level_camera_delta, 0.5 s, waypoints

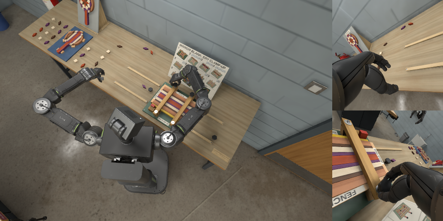R 66 1246 753, 0 100 -2, -100 1 8, 29, tips 13 18 105, 20 60 105, 5 59 105, -8 36 47, -18 35 43. L -461 1127 740, 0 100 0, -7 0 -100, 46, tips 12 -10 105, 20 -69 105, 5 -68 106, -8 -34 55, -18 -33 50. Base. Camera 1355, 0 92 39, 100 0 0

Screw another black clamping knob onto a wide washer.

R499502500500582498485t502516497i499494499m500493498r500500500l500500500 L500500500500500500501t500500500i500500500m500500500l500500500 B500500500
